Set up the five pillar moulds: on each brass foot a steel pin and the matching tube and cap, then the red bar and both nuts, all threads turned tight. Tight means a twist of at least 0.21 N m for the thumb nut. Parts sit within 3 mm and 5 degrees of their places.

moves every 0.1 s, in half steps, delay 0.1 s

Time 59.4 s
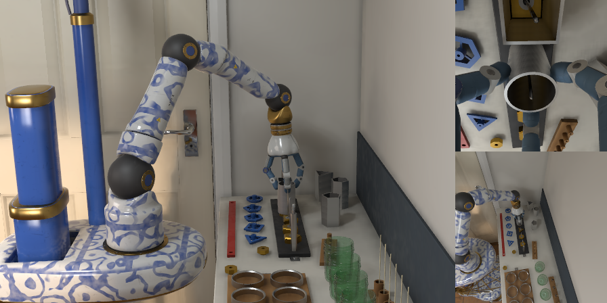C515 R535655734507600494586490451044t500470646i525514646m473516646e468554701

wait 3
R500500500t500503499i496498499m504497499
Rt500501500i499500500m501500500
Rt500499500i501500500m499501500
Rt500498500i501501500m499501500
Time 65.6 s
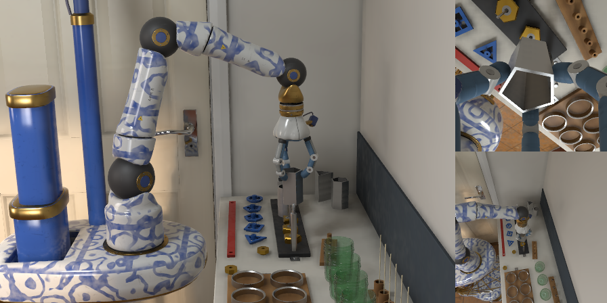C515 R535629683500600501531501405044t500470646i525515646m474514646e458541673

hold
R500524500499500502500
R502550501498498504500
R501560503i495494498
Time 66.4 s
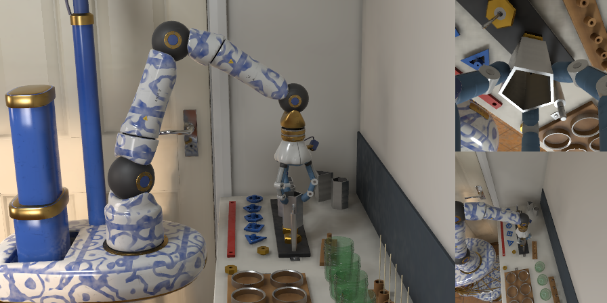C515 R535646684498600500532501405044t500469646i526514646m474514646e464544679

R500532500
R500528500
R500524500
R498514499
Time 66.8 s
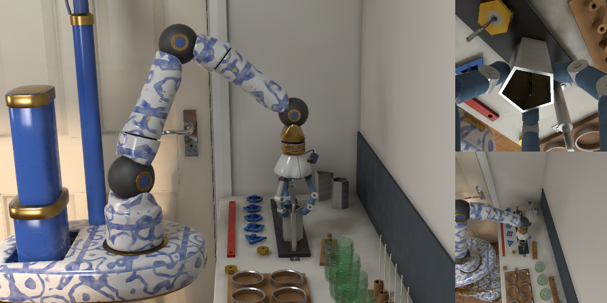C515 R535654684498600500532501405044t500469646i526514646m474514646e468546682

hold
R500500500
hold
Rt500506498i496496499m504496498
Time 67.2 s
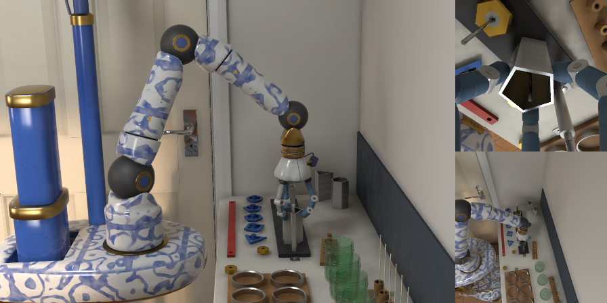C515 R535656684498600500532501405044t500469646i526514646m474514646e469547682

Rt500502500i499499500m501499500
Rt500499500i501500500m499500500
Rt500499500i501500500m499501500
Rt500498500i502501500m498501500
Rt500498500i502501500m498501500
Rt500495500i505503500m495503500
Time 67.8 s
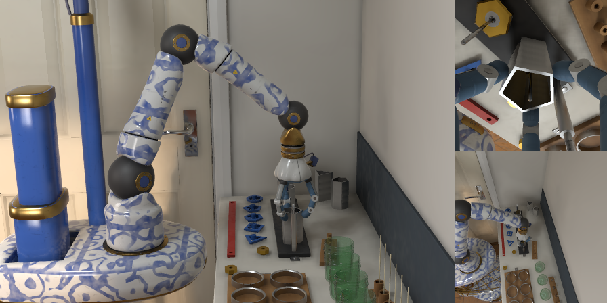C515 R535655684498600500532501405048t500467647i527515646m472516647e469547682

Rt500494500i506503500m495503500
Ri505503500m496503500
hold
R500496500
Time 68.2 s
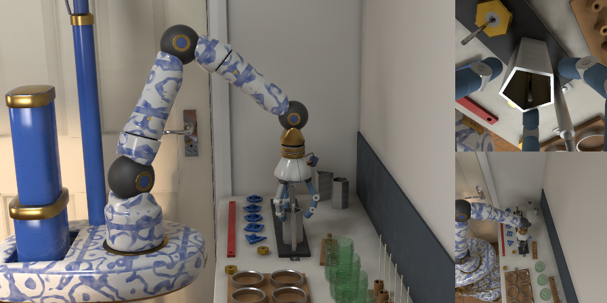C515 R535655684498600500532501405060t500461647i533519647m467519647e469547682

R500482500
R500466500t500503500i497499500m502499500
R500446500t500505499i495497499m505497499
R504432500498500499500t500502500i498499500m502499500
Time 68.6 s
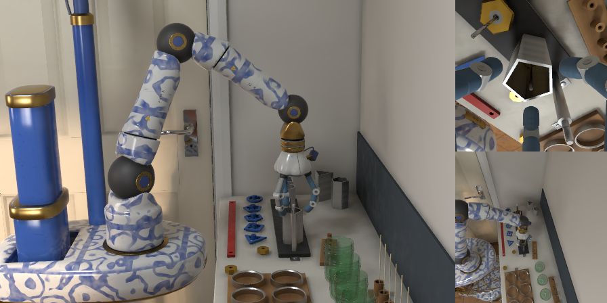C515 R535650684499600500532501405059t500462647i532519647m467519647e467546681

R518436508t500505499i495497499m506497499
R534448517t500499500i501501500m499500500
R535482516500500500500t500499500
R527510512i502501501
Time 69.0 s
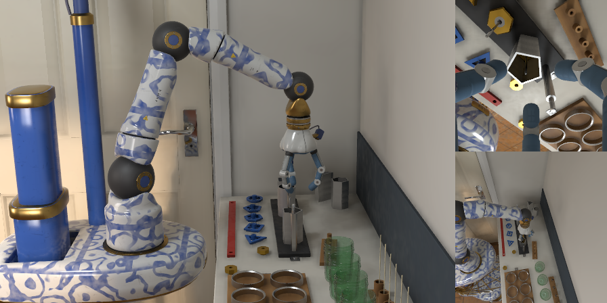C515 R540638686499600500532500405052t500465646i530517646m471517646e465544680

R514512508
hold
hold
hold
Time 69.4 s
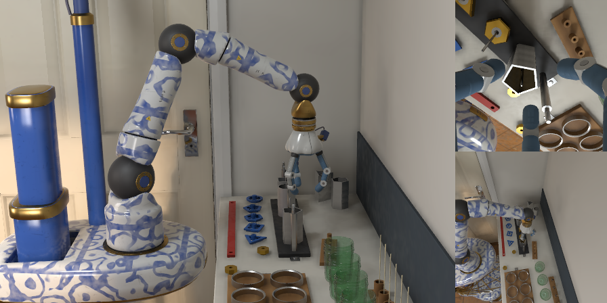C515 R543639687499600500532500405055t500464646i531518647m469517646e468546682

hold
B500503500
B500512501
B499523502
B499532502
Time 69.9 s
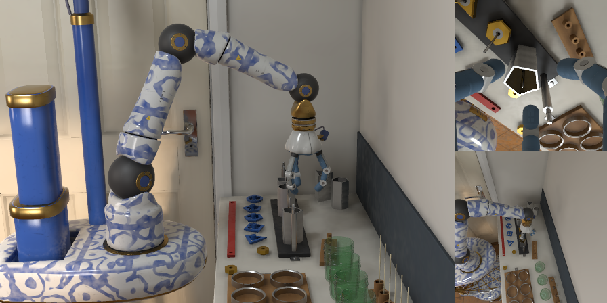C515 R543639689499600500532500405055t500464646i531518647m469517646e468546684

B499538502
B498539502
R500500500 B498536503
B499529502
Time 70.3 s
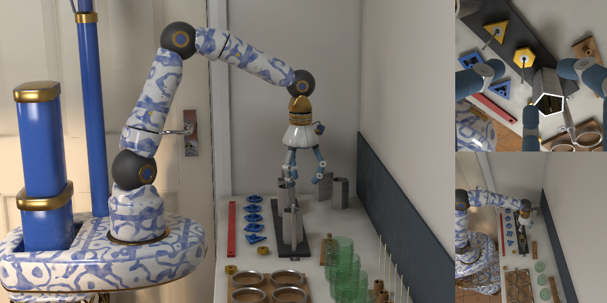C515 R542640706499600500533500406055t500464646i531518647m469517646e467546700

B500518501
B500507500
hold
hold
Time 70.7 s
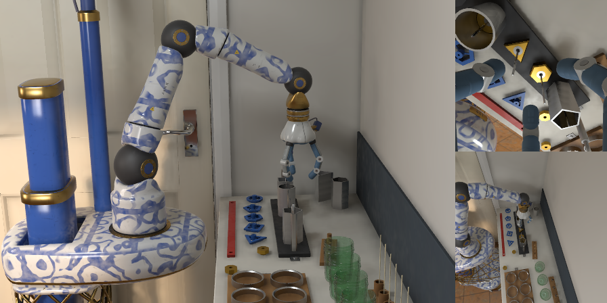C515 R542640716499600500533500406055t500464646i531518647m469517646e467546709

hold
R500496500
R502480501500496500500
R506462507500490500500
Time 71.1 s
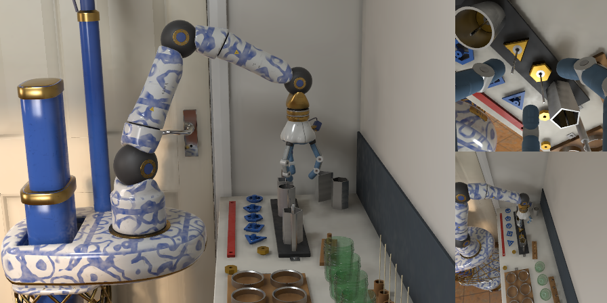C515 R542639715499600500533500406055t500464646i531518647m469517646e467546709

R523454528500476500500
R544454553500458500500
R564470577500436500500
R575488591500420500500
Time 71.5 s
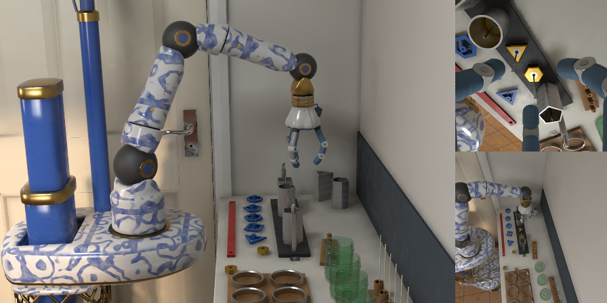C515 R547630721500600500550500414055t500464646i531518647m469517646e469548710

R579506593500414500500
R576518589502412501500
R574536588503412499500
R570556582503416499500
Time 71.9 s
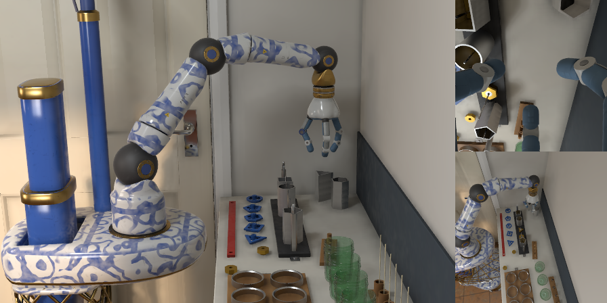C515 R563630741499600499592501461055t500464646i531518647m469517646e487561718

R553574561501428498500
R534584537501446498500
R515572520503466499500
R506554507503484499500
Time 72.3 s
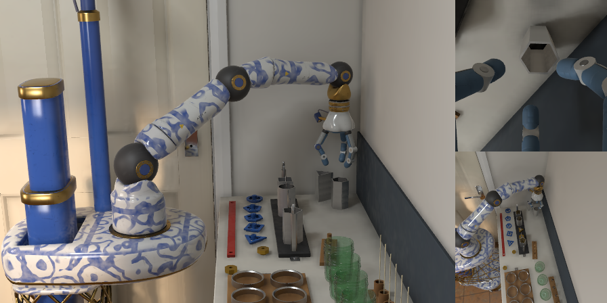C515 R575644755499600499599501513055t500464646i531518647m469517646e501580724

R502526501501494498500
R500506500
hold
hold
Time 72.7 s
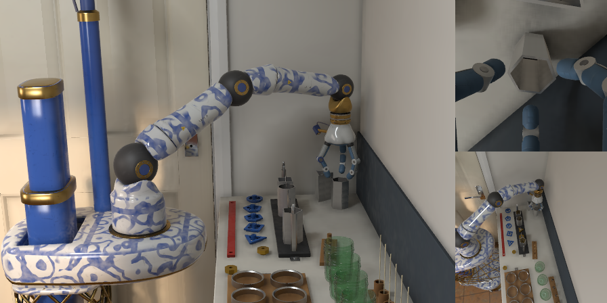C515 R576652756500600499598500521055t500464646i531518647m469517646e501581724

R501504503
R501508503
R500516500
R500522500
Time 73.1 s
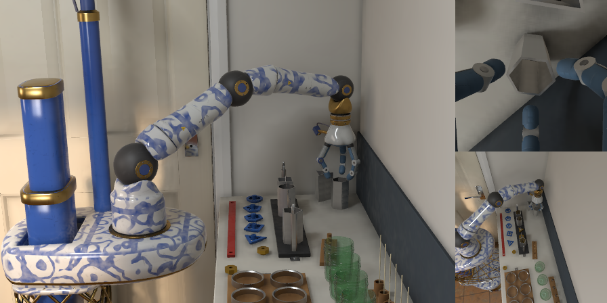C515 R576653756500600500598500521055t500464646i531518647m469517646e502582724

R500522500
R500522500t500502500i497498499m502499500
R500514500t500504500i495497499m504498500
Rt500504500i495498500
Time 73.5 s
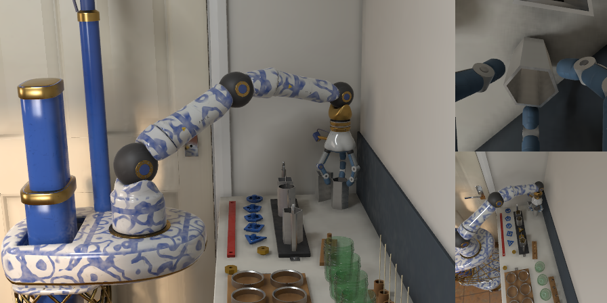C515 R576658756500600500598500521055t500464646i531517647m469517646e502583725

R500500500t500504500i496498500m504498500
Rt500504500i496498500m504498500
Rt500504500i496498500m500501500
Rt500501500i499499500m501500500
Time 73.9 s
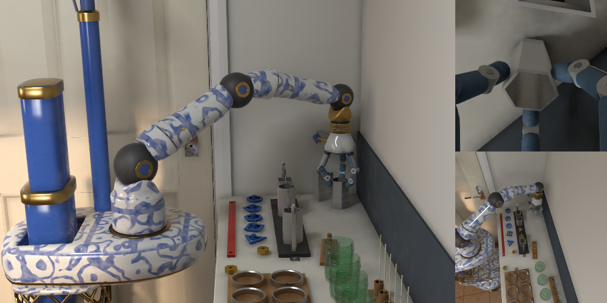C515 R576659756500600500598500521045t500469646i526515646m473515646e502583725

Rt500503499i495497498m505497498
Rt500506498i492495497m510494497
hold
Rm508495497
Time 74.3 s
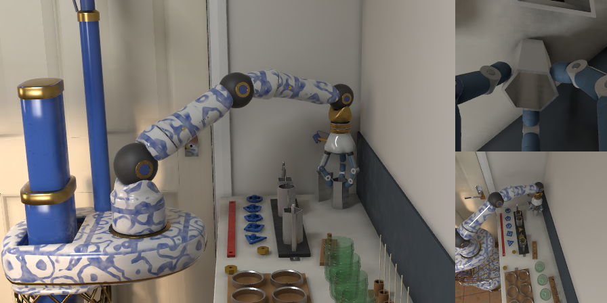C515 R576659756500600500598500521043t500471646i525514646m474515646e502583725

R500496500i492497497m507496498
R498478499
R497454497
R493424490
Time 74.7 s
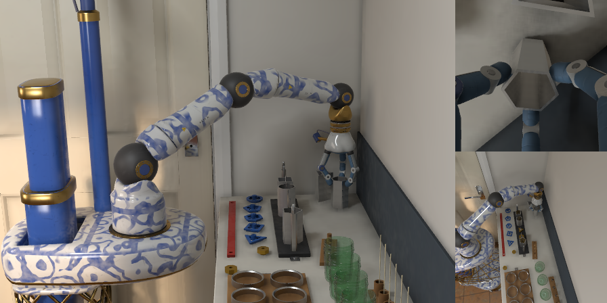C515 R576657756500600500598500521042t500471646i524514646m474515646e502582725

R485402480500502500500
R470392460500504500500
R455394438499504502500
R440412418499504502500e432412461
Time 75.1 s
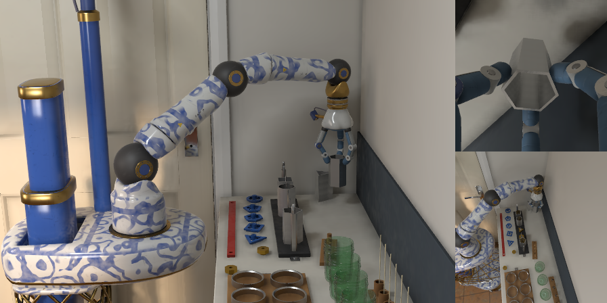C515 R572637751500600500598500519042t500471646i524514646m474515646e497572721

R431434405499506502500e419410455
R423454397499506502500e416418447
R420470391499506502500
R419486389
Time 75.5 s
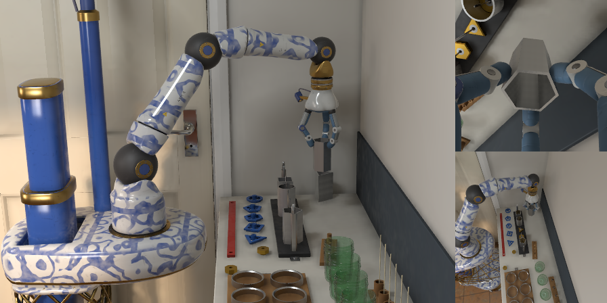C515 R558622731500600500599500516042t500471646i524514646m474515646e479553710

R420498391498504504500
R426516401498504504500
R439530417499504502500
R460540447
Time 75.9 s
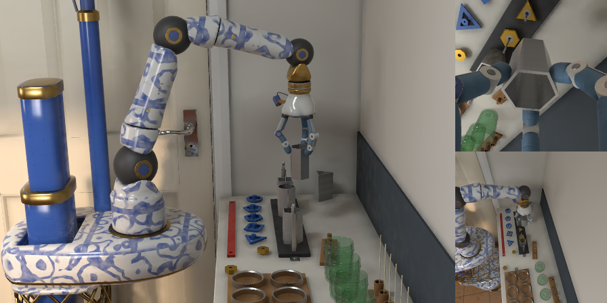C515 R541621708500600500599500513042t500471646i524514646m474515646e462542697

R483540475
R495526491
R498508499
hold
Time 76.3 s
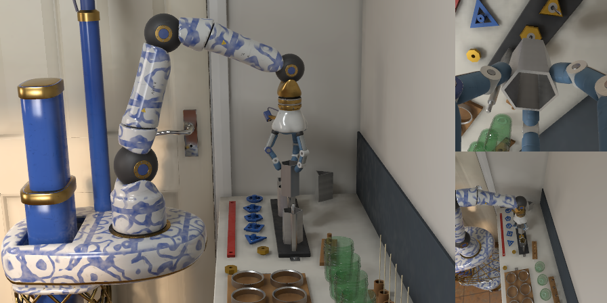C515 R535629700499600500599501511042t500471646i524514646m474515646e458541695

hold
R502506501497500501500i493497498m508495497
R501514503496500500500
R501530503
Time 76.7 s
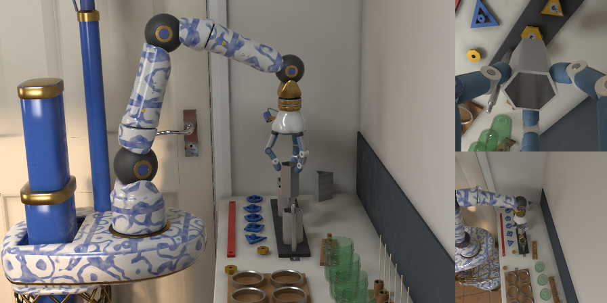C515 R535630700499600499599501511042t500471646i524514646m474515646e459541695

R500544500
R500552500
R500554500
R500554500
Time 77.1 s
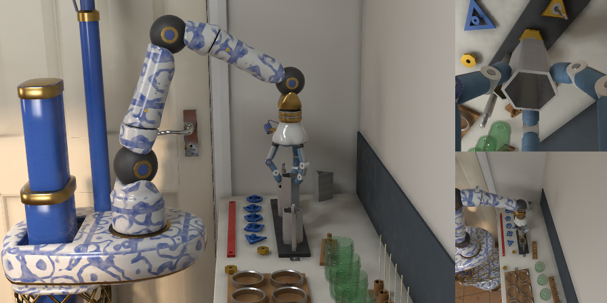C515 R535639701499600498599501511042t500471646i524514646m474515646e462542697

R500552500
R500542500
R500532500
R500526500
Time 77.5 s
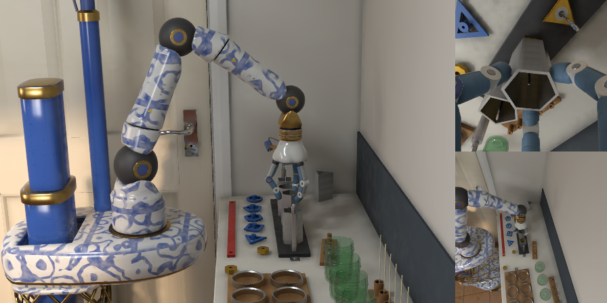C515 R535650701499600498599501511042t500471646i524514646m474515646e467544699

R500526500
R500516500
hold
hold
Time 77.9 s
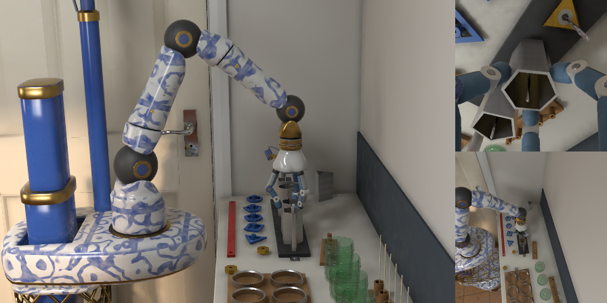C515 R535655701499600498599501511042t500471646i524514646m474515646e470545700

hold
Rt500503499i496498499m504498499
Rt500501500i499500500m501500500
Rt500499500i501500500m499500500
Rt500498500i502501500m499501500
Rt500498500i502501500m498501500
Rt500497500i502502500m498501500
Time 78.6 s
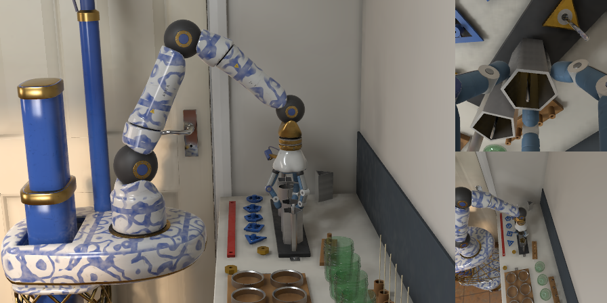C515 R535655701499600498599501511046t500468647i526515647m472515647e470545700

Rt500495500i505503500m496503500
Rt500496500m497502500
hold
Ri502501500
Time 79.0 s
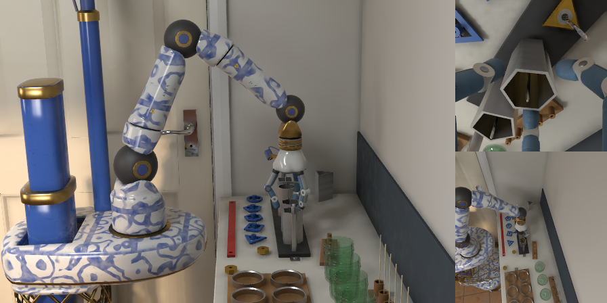C515 R535655701499600498599501511056t500464647i530518647m469518647e470545700

R500488500
R500468500
R503446512t500505500i496497500m504498500
R513430534503498503500
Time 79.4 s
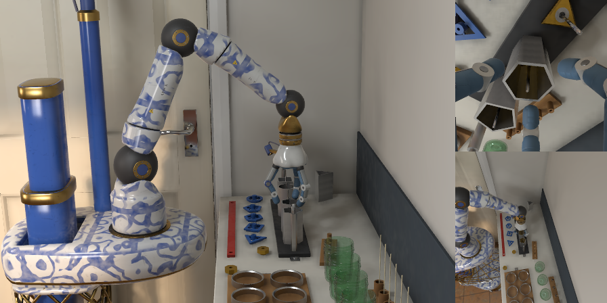C515 R536650701499600498599501511057t500464647i532518647m468518647e468544699

R529438566506496505500t500505500i496498500m504498500
R543460599507496508500t500502499i497499499m503499499
R551478620511494509500t500508498i490494497m510494497e557536550
R554492628513494510500t500502500i498499500m502499500
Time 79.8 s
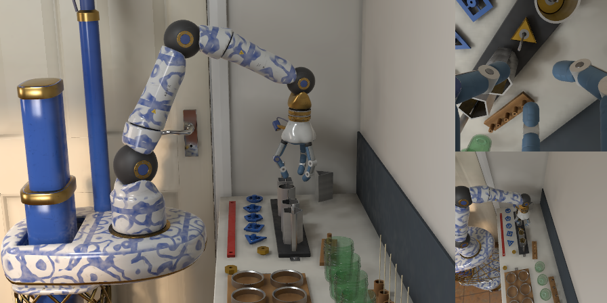C515 R543639719495600503599505514045t500469646i527515646m473516646e470546702

R554500628515492511500t500506499i493496498m507496498
R554504628517492512500t500497501i503502501m497502501
R554510628517494510500i503502501m497502501
R554516628516494509500
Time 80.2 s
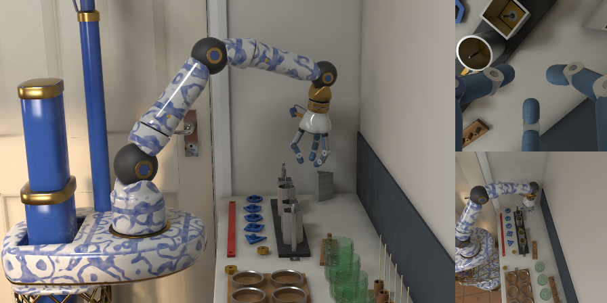C515 R554638747485598512597512520037t500473646i522513645m477513645e485558713

R551530620514494508500m498501501
R543544603513496506500
R531552573509498504500
R516552538505498502500
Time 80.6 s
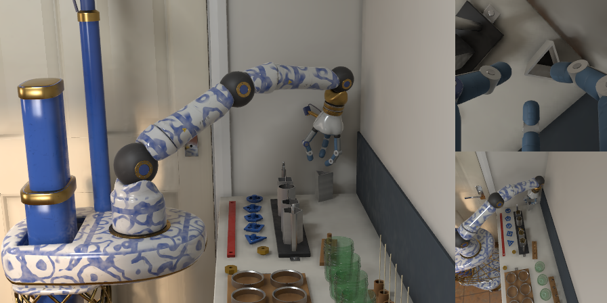C515 R564645771479596519595516525043t500470646i525515646m474515646e502582723

R508540512504500500500
hold
R502504501
hold
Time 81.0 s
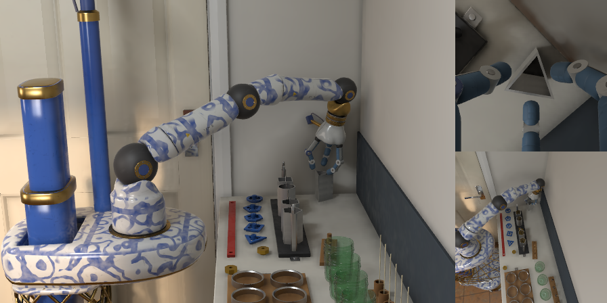C515 R565652774478595521595516526043t500470646i525515646m474515647e506591725

R500500500
R500502500
R502504501
R502512501
R500520500
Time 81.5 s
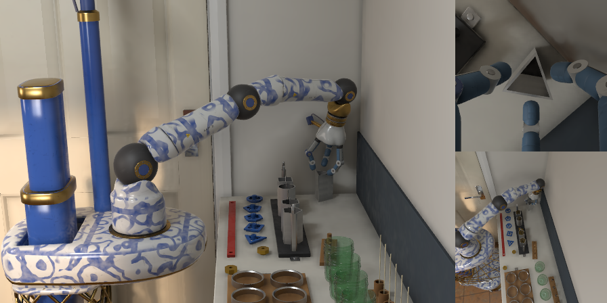C515 R566653774478595521595516526043t500470646i525515646m474515647e506591725

R500522500
R501524498
R501518498t500505500i496498500m504498500
R500508500
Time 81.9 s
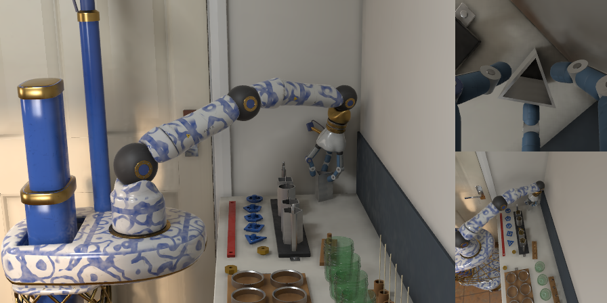C515 R566658774478595521595516526043t500471646i525515646m474515647e506592725

Rt500505500m504497500
R500500500t500505500i496498500m504497500
Rt500499500i496498500m500499500
Rt500499500i496498500
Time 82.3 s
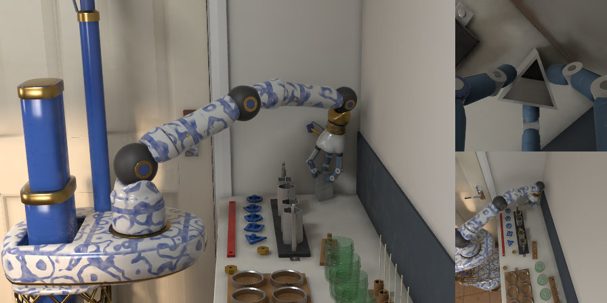C515 R566658774478595521595516526033t500476647i521512646m478512647e506592725

Rt500504499i498498499m504498498
Rt500508498i494496497m509495497
Rt500506498i496497497m508496497
Ri495497498
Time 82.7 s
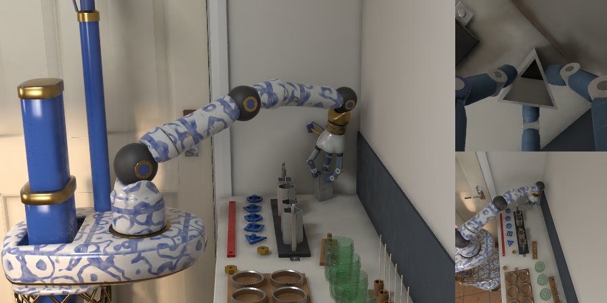C515 R566659774478595521595516526031t500477647i520511646m479512646e506592725

Rm506496498
R498490499
R498472499
R495446496500502500500
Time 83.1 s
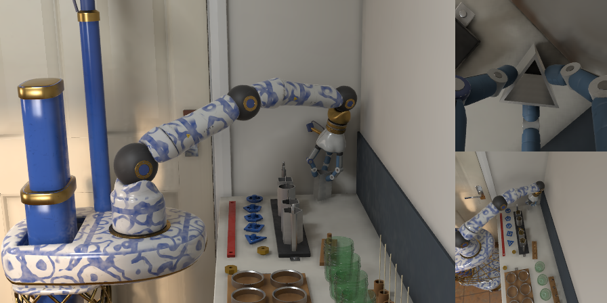C515 R565657774478595521595516526030t500477646i520511646m480512646e506592725

R491424491500504500500
R479406479500504500500t500505499i493497497
R464398464500506500500t500506498i492496496m507496497
R450400446500508500500i491496496m508496497
